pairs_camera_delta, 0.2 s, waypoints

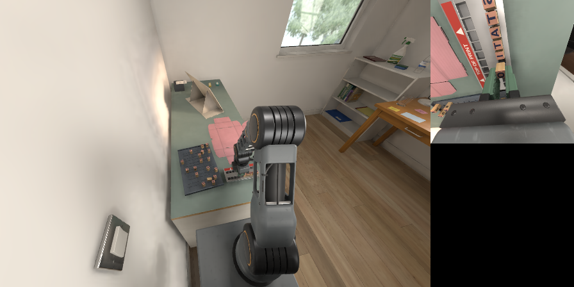R 140 157 793, 8 68 73, 21 70 -68, 14. Base. Head -11 46. Camera 746, 0 -70 -72

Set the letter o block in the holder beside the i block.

position x=+1 y=+6 z=+4 grip=-5 | base forward=+0 left=+0 turn_left=+0.0 | head pan=-0.1 tilt=-0.1
